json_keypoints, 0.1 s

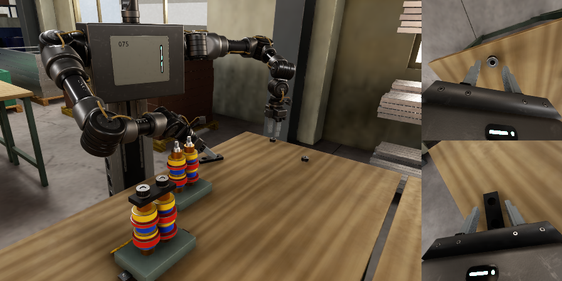R 292 199 33, 10 74 -67, 99 -14 0, 56. L 280 565 49, 0 0 -100, 98 -22 0, 47. Base. Camera 1176 -405 518, -76 52 -37, 56 83 2
{"right": {"points": [279.7, 111.1, 113.1, 253.9, 204.7, 32.9, 329.5, 194.3, 32.7]}, "left": {"points": [279.8, 564.5, 168.7, 312.6, 557.3, 48.7, 247.4, 572.0, 48.6]}, "base": [0.0, 0.0, 0.000]}

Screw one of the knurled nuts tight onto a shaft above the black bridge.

{"right": {"points": [280.7, 111.2, 101.4, 254.3, 204.6, 21.2, 329.9, 194.7, 21.1]}}
